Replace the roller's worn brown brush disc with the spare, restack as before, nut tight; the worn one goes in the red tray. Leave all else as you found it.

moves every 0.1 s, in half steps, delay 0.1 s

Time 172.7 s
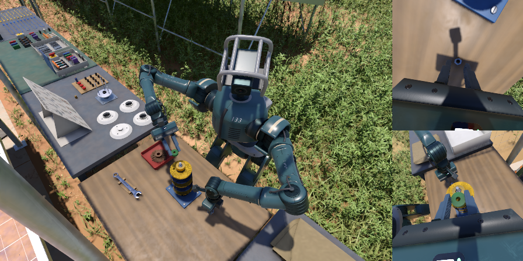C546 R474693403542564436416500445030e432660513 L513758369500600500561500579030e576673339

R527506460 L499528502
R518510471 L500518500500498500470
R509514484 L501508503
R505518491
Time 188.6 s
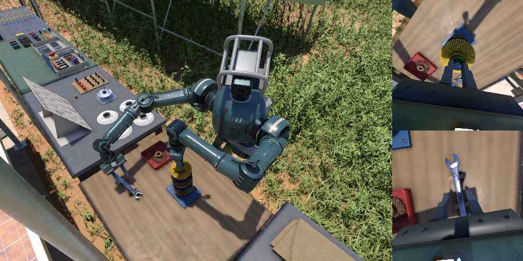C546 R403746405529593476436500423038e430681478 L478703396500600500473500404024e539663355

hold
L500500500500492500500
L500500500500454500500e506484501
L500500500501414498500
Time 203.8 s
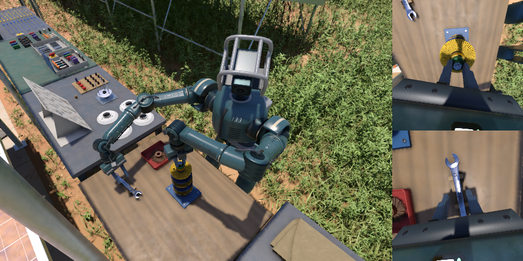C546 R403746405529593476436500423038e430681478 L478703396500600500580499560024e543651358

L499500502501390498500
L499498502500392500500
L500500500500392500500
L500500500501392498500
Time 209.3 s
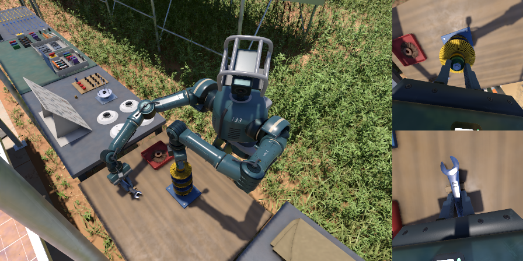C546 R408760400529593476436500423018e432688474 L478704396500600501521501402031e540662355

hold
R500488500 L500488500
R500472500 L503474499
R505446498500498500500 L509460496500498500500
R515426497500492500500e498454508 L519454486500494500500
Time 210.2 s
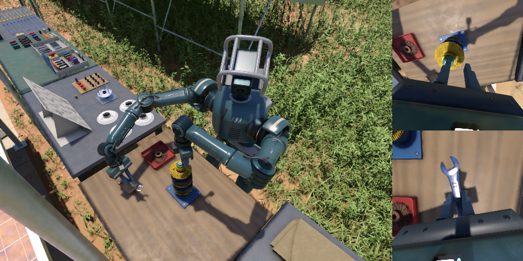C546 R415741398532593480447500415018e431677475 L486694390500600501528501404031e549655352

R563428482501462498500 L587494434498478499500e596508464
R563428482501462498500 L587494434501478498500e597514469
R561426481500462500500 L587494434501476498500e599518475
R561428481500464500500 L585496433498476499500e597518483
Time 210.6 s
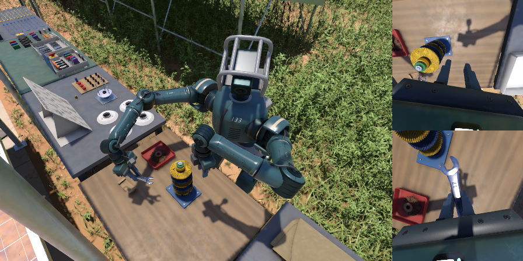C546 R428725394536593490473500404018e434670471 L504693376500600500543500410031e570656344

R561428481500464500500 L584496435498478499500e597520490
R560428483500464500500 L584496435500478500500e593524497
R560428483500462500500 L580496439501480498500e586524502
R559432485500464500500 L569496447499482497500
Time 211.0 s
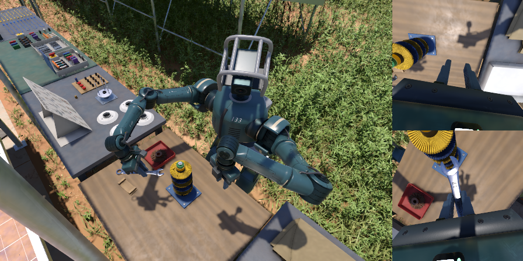C546 R442710391537593500500500400018e439662464 L523692362500600500558500419031e592661342

R556450490500472500500 L548496463498488499500
R551470499501480498500 L529498477500492500500
R540490506501488498500 L512500491
R527502508 L502500497
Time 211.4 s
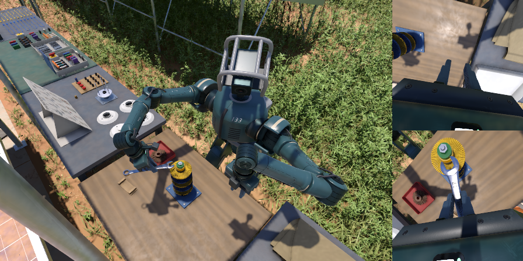C546 R455699389537593509523500403018e444657459 L535691354500600500566500425031e604665343

R514506508
R505502503500500500500
R500500500
hold
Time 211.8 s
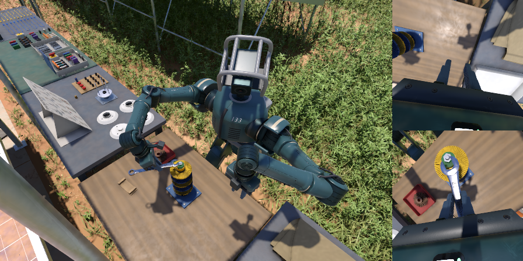C546 R458700390537593509524500403018e443657460 L535691354500600500566500425031e603665343

hold
R497504505500506500500
R495510509500514500500
R494514515498522499500
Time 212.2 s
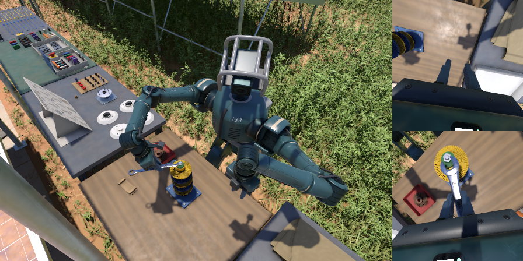C546 R457700391537593508521500402018e442657462 L535691353500600500566500425031e603665343

R497516517498524499500
R508510514500518500500
R519504511
R523500508500504500500
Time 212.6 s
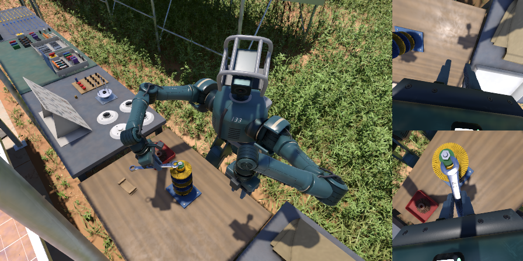C546 R457703393538593502507500400018e439657467 L535691354500600500566500425031e603665343

R522500510500506500500
R510500510500514500500
R502502513500520500500
R500500516500528500500
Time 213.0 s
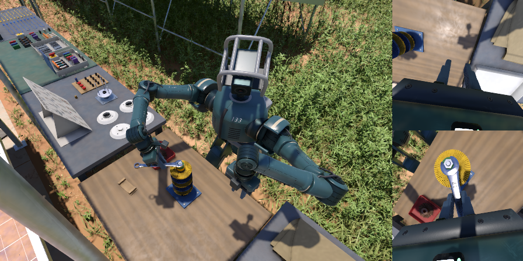C546 R461703396538593499499500400018e437656472 L535691354500600500566500425031e603665343

R502500522500534500500e491486545
R503500523500536500500e493484546
R506500522500536500500e493488542
R506500522500536500500e494488543
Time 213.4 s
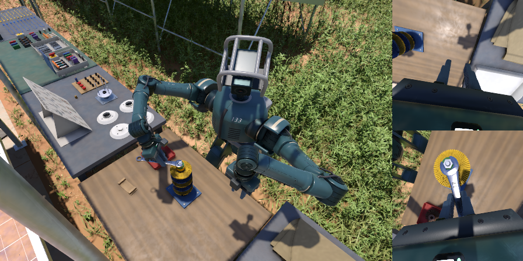C546 R461703399536593491478499402018e436654479 L535691354500600500566500425031e603665343

R509500521501536498500
R509500521501536498500
R512500520501536498500
R514500519501538498500
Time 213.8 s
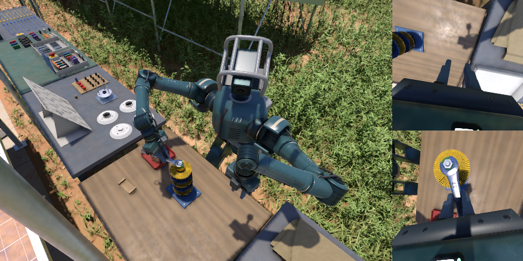C546 R463703404532593481451499413018e435651490 L535691354500600500566500425031e603665343

R515500518501538498500
R515500518501536498500
R516500516501536498500e509478528
R519500515501536498500
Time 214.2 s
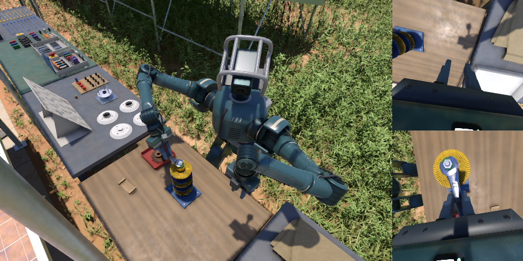C546 R465703407527593474432499427018e435649496 L535691354500600500566500425031e603665343

R520500513500538500500
R521500512498536499500
R522500510499536497500
R518500508501530498500
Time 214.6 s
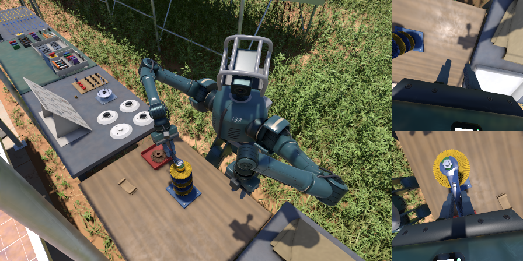C546 R468703411519593468415499447018e438644501 L535691354500600500566500425031e603665343

R516500504501520498500
R514502503502514497500
hold
R513504505
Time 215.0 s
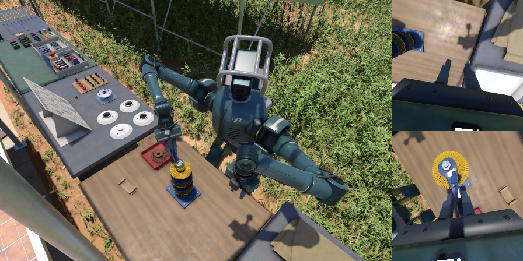C546 R469703411514593465409498459019e439642502 L534691353501600500566500425031e603665343

hold
hold
R509504500502496497500
R504504500502488497500
R498504499502484497500
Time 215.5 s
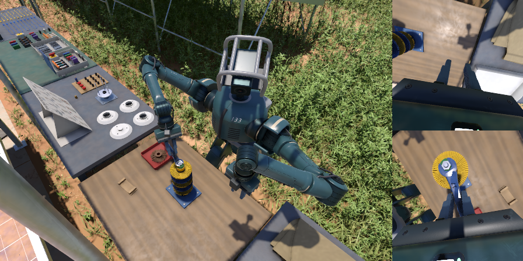C546 R469703411515593466410499456019e439643502 L535691354500600500566500425031e603665343

R491504504501486498500
R474500518500490500500
R458500529500494500500e495516538
R443512523500496500500
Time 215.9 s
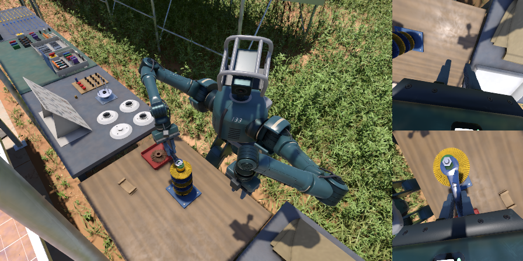C546 R466703414519592467414500449018e437647506 L535691353500600500566500425031e603665343

R433528509502494501500
R421544497502490501500
R415554489500488500500
R409558486500488500500
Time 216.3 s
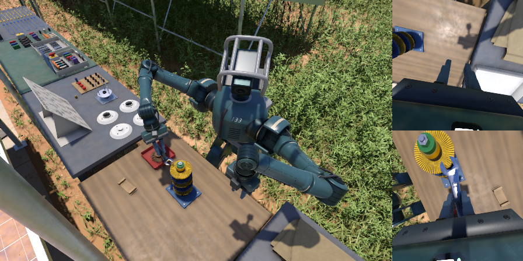C546 R450710415521593469417500444018e433655507 L535691354500600500566500425031e603665343

R410558484499490502500
R414560482499488502500e486532467
R418564479499486502500e488532456
R421568474500486500500
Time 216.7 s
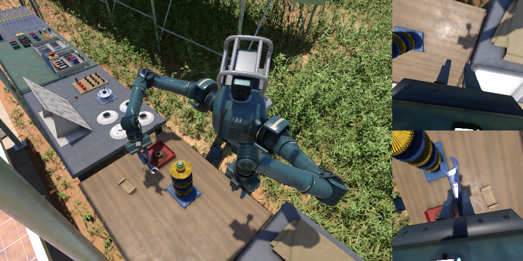C546 R432723411524593471423500436018e430662500 L535691354500600500566500425031e603665343

R425572470500486500500
R430574466501486503500
R436574462499486502500
R448572466499486502500
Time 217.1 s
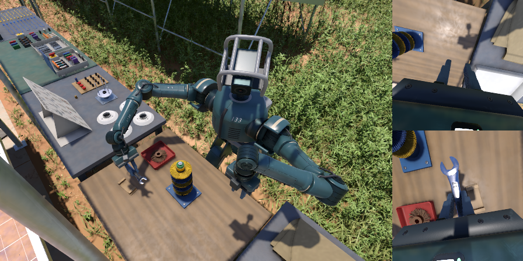C546 R416739404527593474430500428018e429674485 L535691354500600500566500425031e603665343

R457568474499490502500
R475552484499494502500
R490536492
R499516497
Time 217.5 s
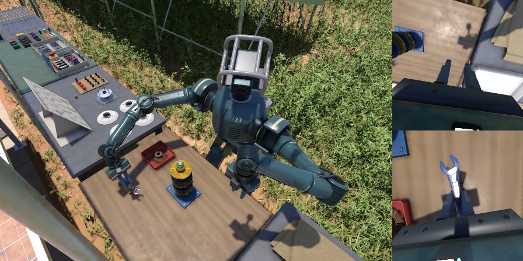C546 R408752400529593475435500424018e431683476 L535691353500600500566500425031e603665343

R501504498
hold
hold
hold
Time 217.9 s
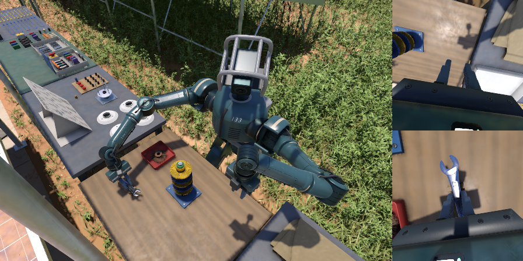C546 R408754400528593475435500424018e431684475 L535691354500600500566500425031e603665343

hold
R500506500
R499514502500502500500
R501518503
R500520504503502499500
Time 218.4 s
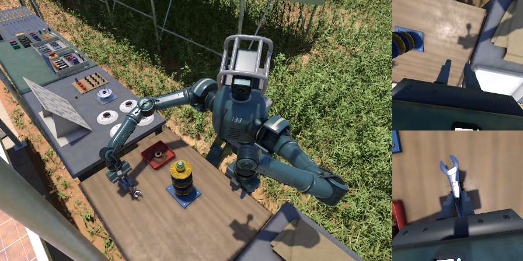C546 R408756400528593475434499425018e431685475 L535691354500600500566500425031e603665343

R501518503
R500514500500502500520
hold
R499504502500500500500
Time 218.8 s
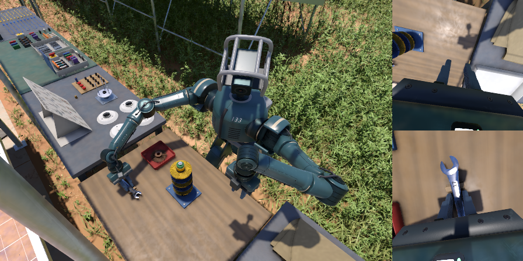C546 R408760400528593475433500425032e431687475 L535691354500600500566500425031e603665343

hold
hold
hold
R499490502
R496480503
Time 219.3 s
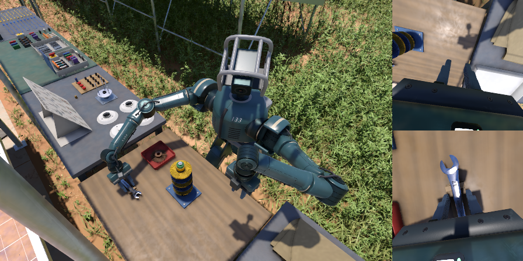C546 R408760400528593475434500425038e431687475 L535691354500600500566500425031e603665343

R494462503
R494444506
R498426503e498456512
R500416500e500454509
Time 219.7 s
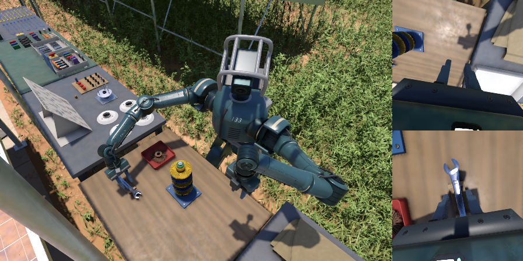C546 R407748401528593475434500425038e430680477 L535691354500600500566500425031e603665343

R505422496e503456504
R506436497e503466504
R507456495
R502474497
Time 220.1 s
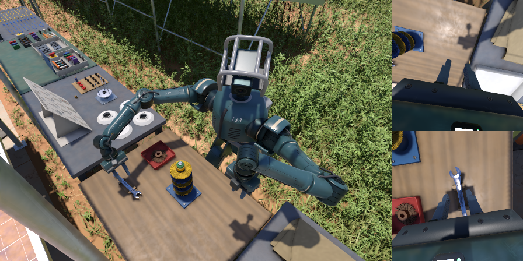C546 R408735400528593475434500425038e431674478 L535691354500600500566500425031e603665343

R501488498
hold
hold
hold
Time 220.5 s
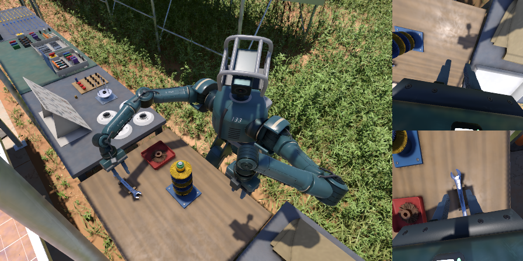C546 R408732400528593476434500425038e431672478 L535691354500600500566500425031e603665343

hold
hold
hold
hold
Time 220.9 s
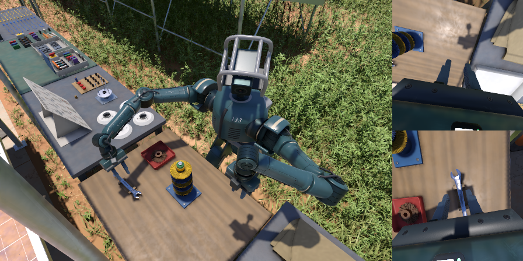C546 R408732400528593475434500425038e431672478 L535691354500600500566500425031e603665343

hold
hold
hold
hold
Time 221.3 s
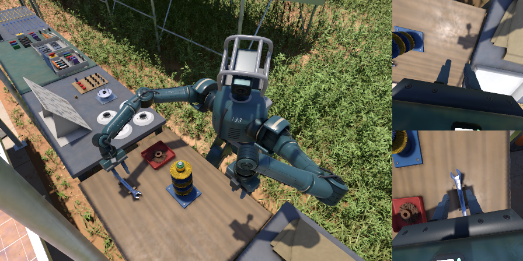C546 R408732400528593475434500425038e431672478 L535691354500600500566500425031e603665343

done
